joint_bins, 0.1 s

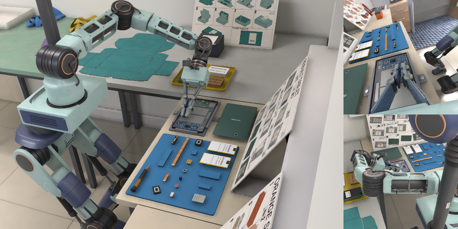R joints -84 82 -68 87 23 78 108, 430 159 811, 0 -82 -57, -100 0 0, 4. Torso joints 282. Base. Camera 889 -959 1642, -35 75 -57, 93 37 -8

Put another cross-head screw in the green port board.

128 121 128 132 130 125 125 10 128 128 128 128
